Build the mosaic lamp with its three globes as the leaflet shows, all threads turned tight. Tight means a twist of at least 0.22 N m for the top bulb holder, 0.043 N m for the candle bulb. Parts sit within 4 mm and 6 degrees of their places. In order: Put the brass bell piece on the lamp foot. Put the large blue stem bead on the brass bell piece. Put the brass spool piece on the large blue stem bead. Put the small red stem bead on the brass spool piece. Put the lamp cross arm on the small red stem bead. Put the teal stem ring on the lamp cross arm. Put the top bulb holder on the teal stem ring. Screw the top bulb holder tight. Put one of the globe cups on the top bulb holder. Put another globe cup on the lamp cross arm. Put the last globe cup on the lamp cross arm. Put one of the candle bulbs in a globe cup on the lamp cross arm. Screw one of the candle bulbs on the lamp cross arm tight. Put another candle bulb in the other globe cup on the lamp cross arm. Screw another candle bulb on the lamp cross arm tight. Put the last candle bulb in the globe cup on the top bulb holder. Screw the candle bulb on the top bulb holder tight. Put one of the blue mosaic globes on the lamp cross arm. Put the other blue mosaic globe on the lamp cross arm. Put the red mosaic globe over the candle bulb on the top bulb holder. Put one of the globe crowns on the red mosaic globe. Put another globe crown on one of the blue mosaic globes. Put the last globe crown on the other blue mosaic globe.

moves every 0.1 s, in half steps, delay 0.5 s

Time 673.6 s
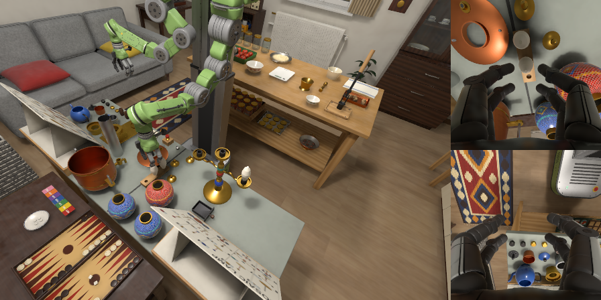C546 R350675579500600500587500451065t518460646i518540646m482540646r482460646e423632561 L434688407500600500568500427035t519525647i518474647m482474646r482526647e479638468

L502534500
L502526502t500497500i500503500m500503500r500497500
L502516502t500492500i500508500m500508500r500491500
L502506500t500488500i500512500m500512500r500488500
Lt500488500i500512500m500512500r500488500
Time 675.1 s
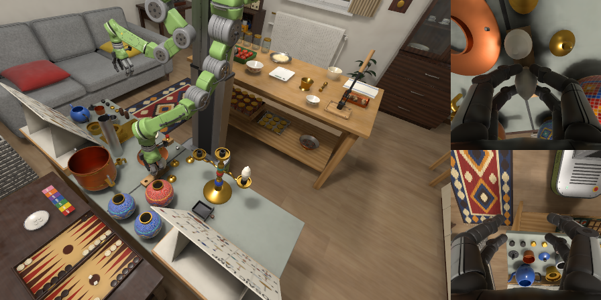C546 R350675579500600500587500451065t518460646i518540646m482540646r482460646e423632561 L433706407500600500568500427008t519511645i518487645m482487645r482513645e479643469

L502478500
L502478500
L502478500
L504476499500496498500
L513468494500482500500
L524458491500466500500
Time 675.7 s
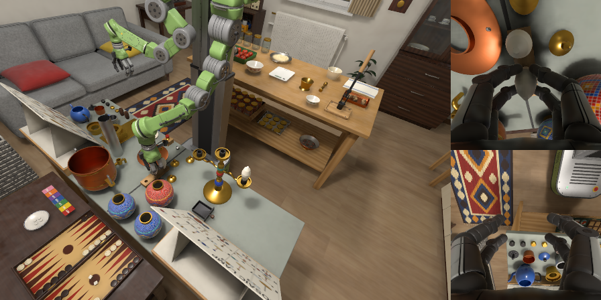C546 R350675579500600500587500451065t518460646i518540646m482540646r482460646e423632561 L434704407500600499568500427008t519512645i518487645m482487645r482513645e480643469

L538446492500444500500
L551444496502426500500
L561446501502422500500
L562456507502428498500
L551468510500446498500
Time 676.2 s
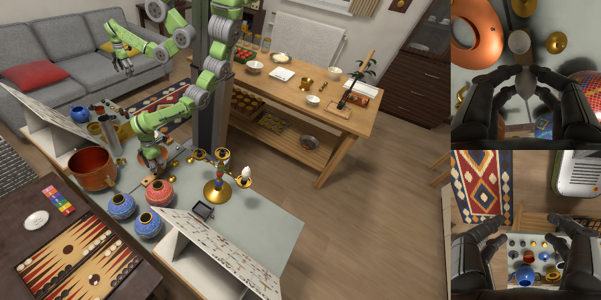C546 R350675579500600500587500451065t518460646i518540646m482540646r482460646e423632561 L435698406500600499572500431008t519512645i518487645m482487645r482513645e480641469

L539478510500466498500
L521488507502484498500
hold
L502498500
L502500500
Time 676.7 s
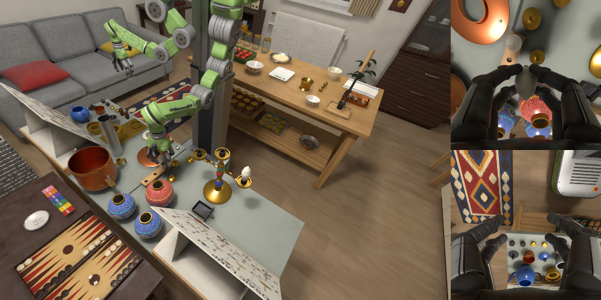C546 R350675579500600500587500451065t518460646i518540646m482540646r482460646e423632561 L449684406500600499599500488008t519512645i518487645m482487645r482513645e487641471

L502498500
R502492502e500492500 L502490502e502494502
R502476502e500480500 L502476502e500482502
R502462502e498470500 L502462500e500472500
R502462502e498468500 L502462500e498468498
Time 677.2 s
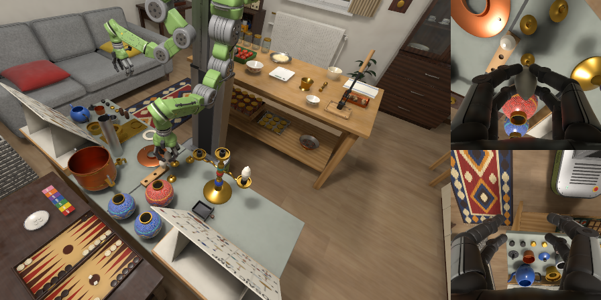C546 R350675579500600500587500451065t518460646i518540646m482540646r482460646e423632561 L452682407500600500600500499008t519512645i518487645m482487645r482513645e488641472

R502466500e498468500 L500466502e500470500
R502472500e500472500 L502472502e502470502
R502470500e500470500 L502470500e500470500
R500468502e498470500 L502468500e500470500
R502470502e498470500 L500468502e502470502
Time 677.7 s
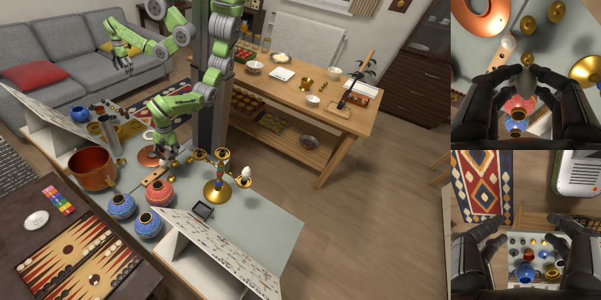C546 R350671579500600500587500451065t518460646i518540646m482540646r482460646e423628561 L452677407500600500600500499008t519512645i518487645m482487645r482513645e488637471

R502470502e500470500 L502470502e500470502
R502468502e500470500 L502470502e502470502
R502466500e500468500 L502466500e500470500
R502470500e500470500 L502468500i501517492m501519491r501479490e502470500
R502472500e500472500 L502468500e502470502
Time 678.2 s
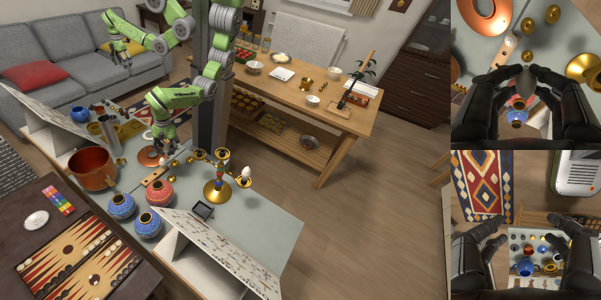C546 R350663579500600500587500451065t518460646i518540646m482540646r482460646e423620561 L452669407500600500600500499008t519512645i518487645m482487645r482513645e487629471

R502470502e498470500 L502470502e502470502
R502474502e500472500 L500474502e502474502
Re502482498 Li501517492m501519491r501479490e502484502
Li501517492m501519491r501479490
Li501517492m501519491r501479490
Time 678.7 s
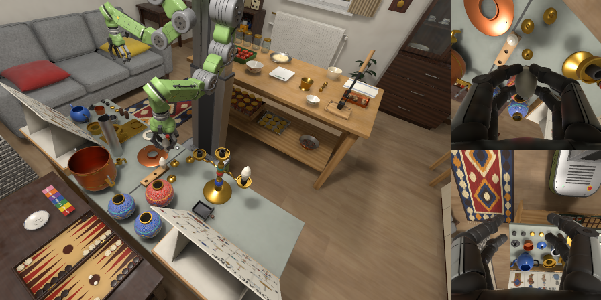C546 R350655579500600500587500451065t518460646i518540646m482540646r482460646e423612561 L452661407500600500600500499008t519512645i518487645m482487645r482513645e487621471

L502498500i501517492m501519491r501479490
Li501517493m501519492r501479490
L506496501498498502500i501517493m501519492r501479490
L514494502498490502500i501517493m501519492r501479490
L528490504500478500500i501517492m501519491r501479490
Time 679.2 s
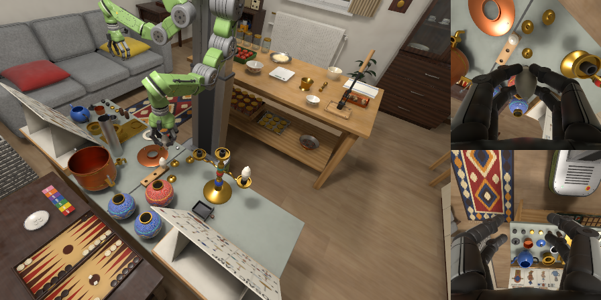C546 R350650579500600500587500451065t518460646i518540646m482540646r482460646e423607561 L452657407500600500600500499008t519512645i518487645m482487645r482513645e488616472

L545484507500454500500i501517492m501519491r501479490
L560480507500432500500i501517492m501519491r501479490
L568478506502414500500i501517492m501519491r501479490
L570476502502404500500i501517492m501519491r501479490
L569478498500400500500i501517493m501519492r501479490
L569484496500400500500i502517493m502519492r501479490
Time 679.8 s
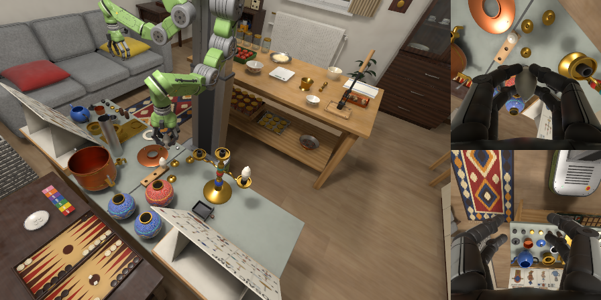C546 R350650579500600500587500451065t518460646i518540646m482540646r482460646e423607561 L455656407500600499600500506008t519512645i518487645m482487645r482513645e489616472

L571496497502406500500i502517493m502519492r502479490
L569506498502416500500i502517492m502519491r502479490
L555510498500440498500i502517492m502519491r502479490
L539510498500464498500i502517492m502519491r502479490
L520506499500484498500t498490496i502517493m502519491r502479490
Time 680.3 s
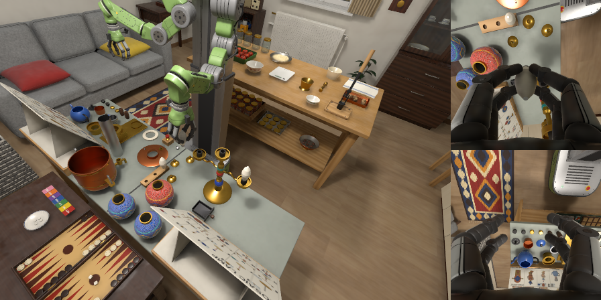C546 R350650579500600500587500451065t518460646i518540646m482540646r482460646e423607561 L471650408499600499568501574008t519512645i518487645m482487645r482513645e496617476

Li502517493m502519491r502479490
Li502517492m502519491r502479490e504464517
Lt499489495i502517492m502519491r502479490e504464517
Li502517493m502519491r502479490e504464517
Li502517493m502519491r502479490e504464517
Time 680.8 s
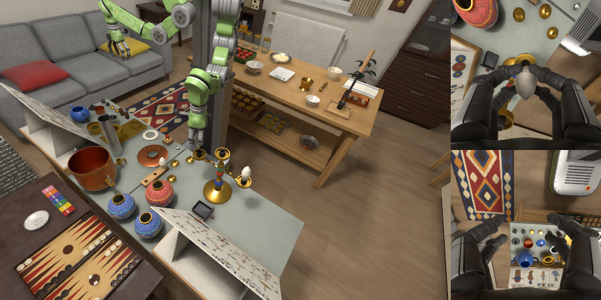C546 R351650579500600500587500451065t518460646i518540646m482540646r482460646e423607561 L487651407499600500510500599008t519512645i518487645m482487645r482513645e501617477

L501498504i502517493m502519491r502479490
Li502517492m502519491r502479490
Li502517492m502519491r502479490
L500500502i502517492m502519491r502479490
Li502517492m502519491r502479490
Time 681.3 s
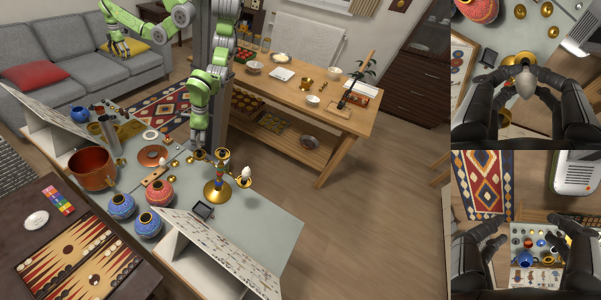C546 R350650579500600500587500451065t518460646i518540646m482540646r482460646e423607561 L487652407500600500508500600009t519512645i518488645m482487645r482513645e501617477

Li502517492m502519491r502479490
L502502500500482502500i502517492m502519491r502479490
L502508498500456502500i502517492m502519491r502479490e502502500
L502512498500446502500i502517492m502519491r502479490e502500502
L502514498500448502500i502517493m502519491r502479490e501502504
L502518500498464500500i502517493m502519491r502479490e501506504
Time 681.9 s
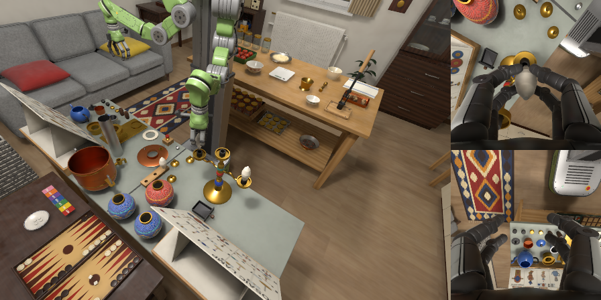C546 R350650579500600500587500451065t518460646i518540646m482540646r482460646e423607561 L487652407500600500508500600008t519512645i518488645m482487645r482513645e501617477

L502520502498486500500i502517492m502519491r502479490e501508506
L499514504500518500500i502517492m502519491r502479490e501502504
Re500500500 L502506502500550500500i502517492m502519491r502479490e501494504
L500500502500582500500i502517492m502519491r502479490
L500500502498604500500i502517492m502518491r502479490
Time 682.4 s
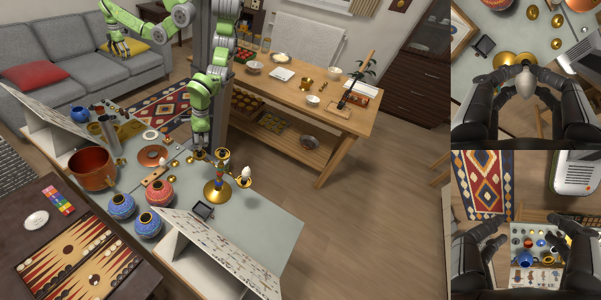C546 R350650579500600500587500451065t518460646i518540646m482540646r482460646e423607561 L487655406499600500472500596009t519512645i518488645m482487645r482513645e501618478

L500500502498614502500i502517492m502518491r502480490
L499500504500618502500i502517493m502518492r502479490
L497500504500618500500i502517493m502518492r502480490
L497500504500618500500i502517492m502519491r502480490
L497500504500618500500i502517492m502518492r502480490
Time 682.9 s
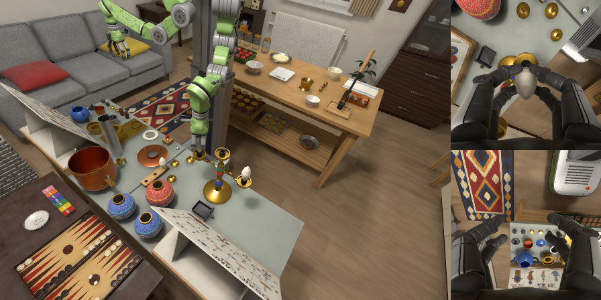C546 R351650579500600500587500451065t518460646i518540646m482540646r482460646e423607561 L487657406500600500511500599008t519512645i518488645m482487645r482513645e501617479

L499500504500618500500i502516492m502518492r502479490
L499500504500618500500i502516493m502518492r502479491
L499500506500618500500i502516493m502518492r502479491
L499500506500618500500i502516493m502518492r502479491
L499502506500618500500i502516493m502518492r502479490
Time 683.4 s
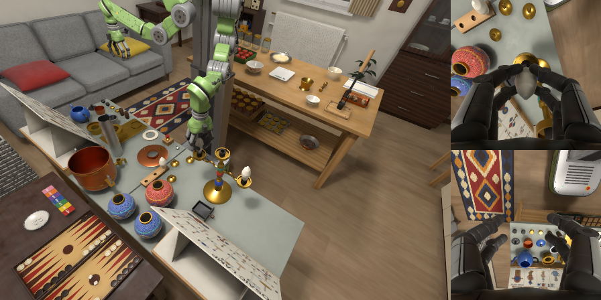C546 R351650579500600500587500451065t518460646i518540646m482540646r482460646e423607561 L487658406499600500592501539008t519512645i518488645m482487645r482513645e501613480

L499502506500618500500i502516493m502518492r502479490
L499500506498618500500i502516493m502518492r502479490
L499500506500618500500i502516493m502518492r502479490
L501500504500618500500i502516493m502517492r502479490
L501502504500618500500i502516493m502517492r502479490
